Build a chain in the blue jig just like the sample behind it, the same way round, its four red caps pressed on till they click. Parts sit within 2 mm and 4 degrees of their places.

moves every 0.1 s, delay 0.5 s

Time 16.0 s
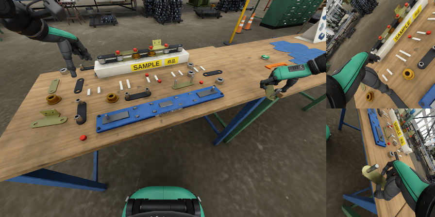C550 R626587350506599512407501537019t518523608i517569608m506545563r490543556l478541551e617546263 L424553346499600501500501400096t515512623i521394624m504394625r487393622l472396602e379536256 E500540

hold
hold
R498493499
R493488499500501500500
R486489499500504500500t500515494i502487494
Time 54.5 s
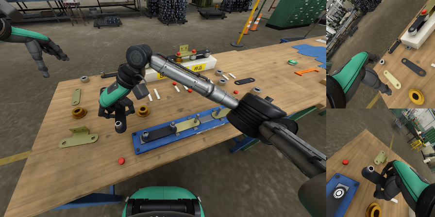C550 R464580308500600500403500475019t518523608i517568608m506545564r490543556l478542552e559559294 L400553346499600501500501400096t515512623i521394624m504394625r487393622l472396602e374534246 E500540

R548497509500516499500
R548497509500516499500
R548497509500516500500
R548497508499515500500
R548497508499515500500
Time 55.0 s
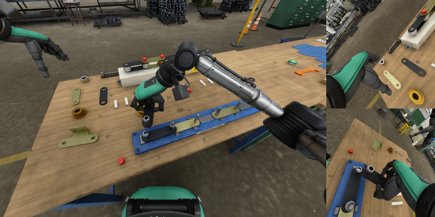C550 R489578312500600500400500504019t518523608i517568608m506545564r490543556l478542552e584560287 L400553346499600501500501400096t515512623i521394624m504394625r487393622l472396602e374534246 E500540

R548497509500516499500
R548497509500516499500
R548496508500516500500
R548496508500516500500
R548497508500516499500e521477467
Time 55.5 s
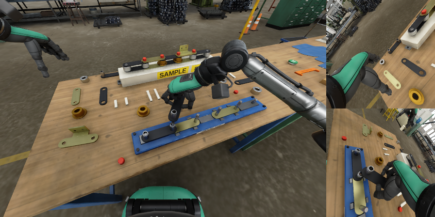C550 R515577317500600500406500533019t518523608i517568608m506545564r490543556l478542552e605558273 L400553346499600501500501400096t515512623i521394624m504394625r487393622l472396602e374534246 E500540

R548497509500516499500e518475468
R548496509500516500500
R548496508500516500500
R548497508500516500500
R548497509500516499500
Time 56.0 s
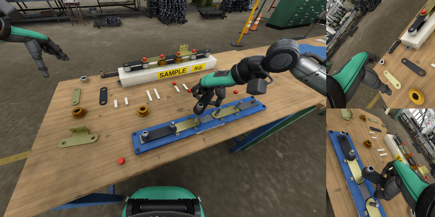C550 R540576322500600500419500559019t518523608i517568608m506545564r490543556l478542552e620550255 L400553346499600501500501400096t515512623i521394624m504394625r487393622l472396602e374534246 E500540

R547497509500516499500
R545496508500515500500
R542497507500514500500
R535500506500511500500
R527503505500509500500
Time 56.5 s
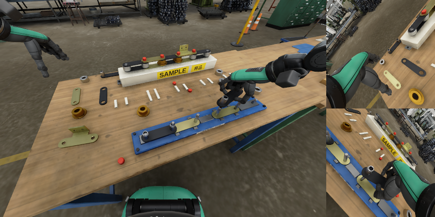C550 R566574326500600500440500580019t518523608i517568608m506545564r490543556l478542552e627537239 L400553346499600501500501400096t515512623i521394624m504394625r487393622l472396602e374534246 E500540

R517508503500506499500
R509510501500503499500
R503507500
hold
hold
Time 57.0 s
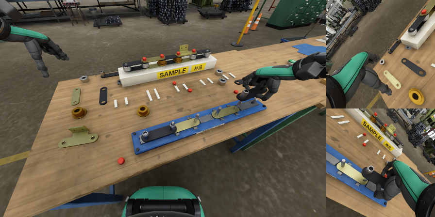C550 R588574330500600500461500592019t518523608i517568608m506545564r490543556l478542552e628529230 L400553346499600501500501400096t515512623i521394624m504394625r487393622l472396602e374534246 E500540

hold
hold
hold
hold
hold
R499498500
